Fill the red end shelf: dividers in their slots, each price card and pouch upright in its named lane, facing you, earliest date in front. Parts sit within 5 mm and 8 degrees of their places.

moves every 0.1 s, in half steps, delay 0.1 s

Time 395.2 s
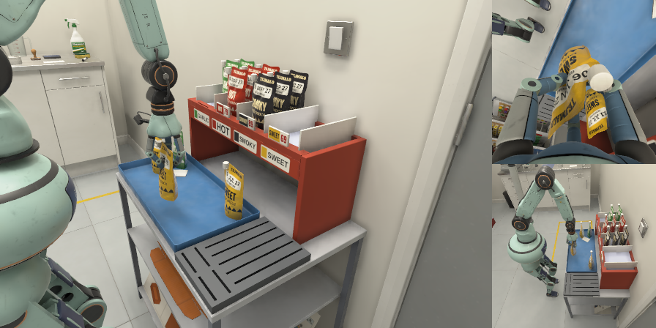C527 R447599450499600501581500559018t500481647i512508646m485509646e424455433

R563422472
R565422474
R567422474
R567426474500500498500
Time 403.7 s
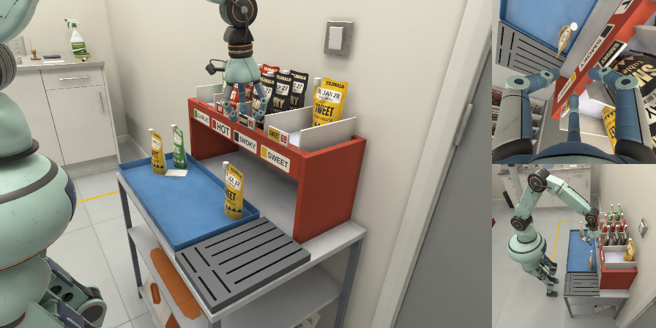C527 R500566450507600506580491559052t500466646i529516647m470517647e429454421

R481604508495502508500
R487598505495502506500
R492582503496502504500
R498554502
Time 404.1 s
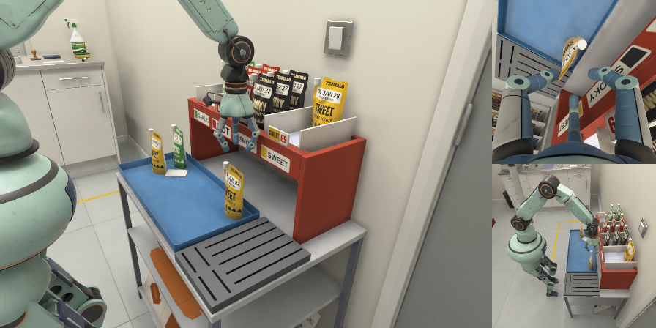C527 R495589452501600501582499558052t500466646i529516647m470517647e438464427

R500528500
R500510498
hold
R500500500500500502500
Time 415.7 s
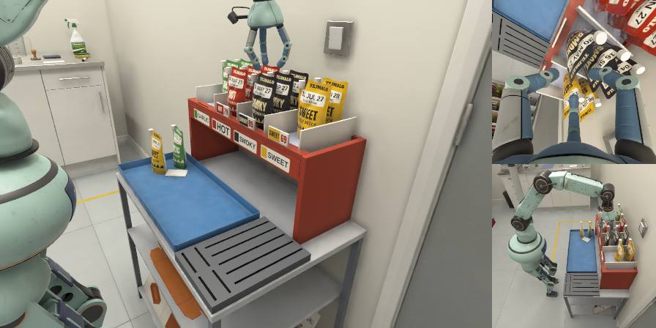C527 R513533468511599507579487560052t500466646i529517646m471517646e429455425

R405526547500500504500
R409532545498500504500
R411536547498502504500
R413542550500502504500
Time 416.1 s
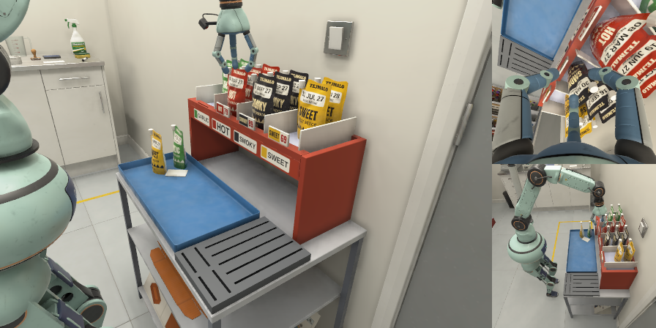C527 R492538478509599506580490559052t500466646i529517646m471517646e418449427

R415546546499500506500
R417550546497500506500
R421552546
R421556546500502504500
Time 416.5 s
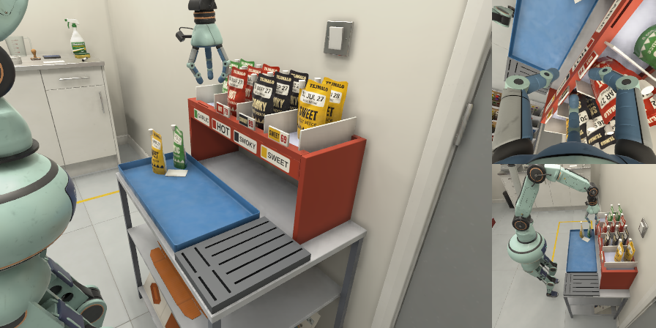C527 R472549488506600504581493559052t500466646i529517646m471517646e412448431

R421558546
R425560547498500504500
R427562547498500504500
R427564547
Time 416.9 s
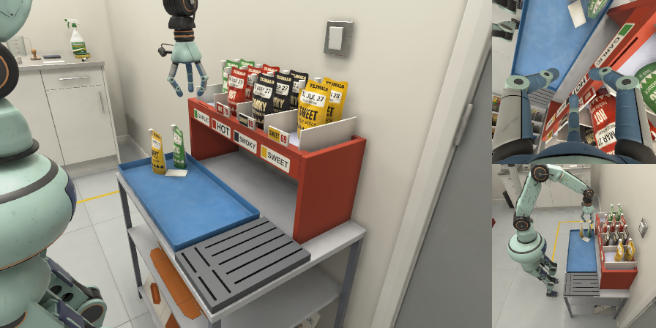C527 R455561499504600502581495558052t500466646i529517646m471517646e410450439

R425566545500500504500
R427568545
R431566545500502502500
R431568545500502502500
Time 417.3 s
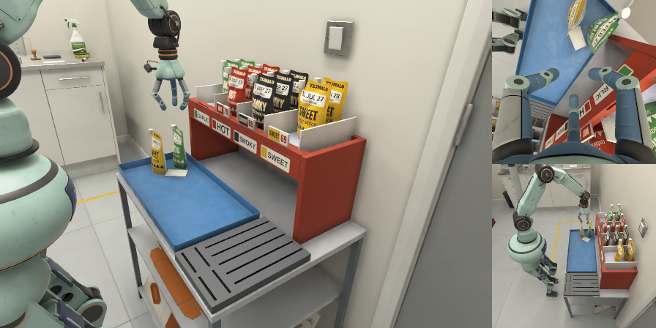C527 R438576509502600501581498558052t500466646i529517646m471517646e407456449

R433568544500500504500
R438564540
R448552533
R466538521
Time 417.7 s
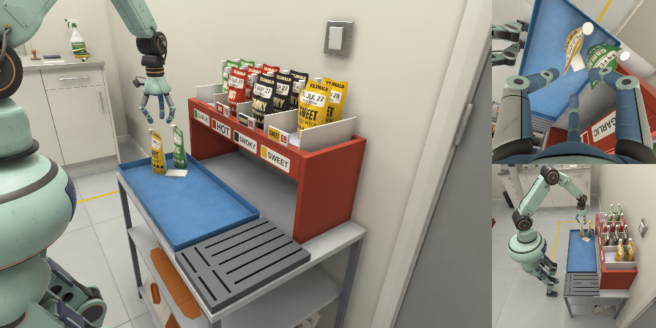C527 R424591518501600500582500557052t500466646i529517646m471517646e404465461

R483526510
R494512503
hold
hold
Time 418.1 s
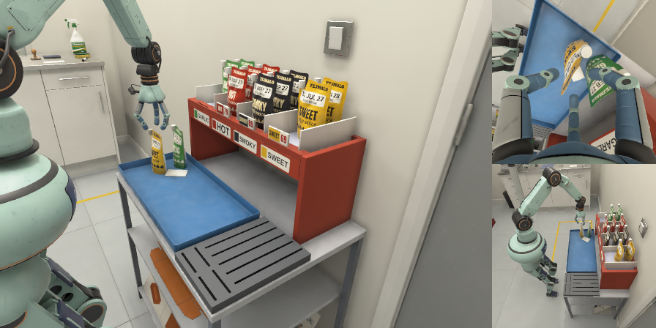C527 R418597521500600500582500557052t500466646i529517646m471517646e403469466

hold
hold
R504514502498496500500
R506530503498492500500
R506546503500492500500
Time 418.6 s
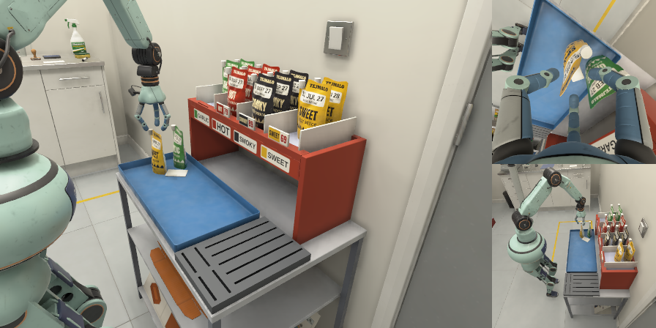C527 R419599521500600500581500559052t500466646i529517646m471517646e403470466

R502556502
R500560500
R500558500
R500546500
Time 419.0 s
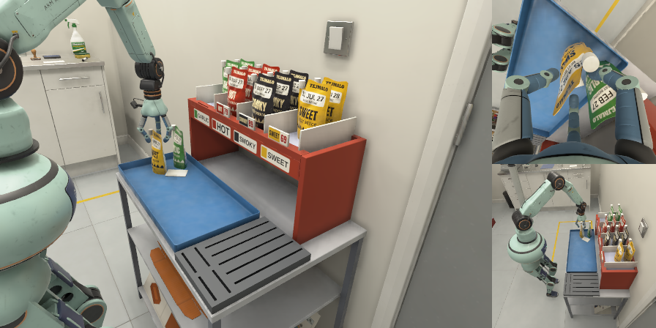C527 R419611522500600500579500561052t500466646i529517646m471517646e405477471

R500534498
R500518500
R500506500
hold
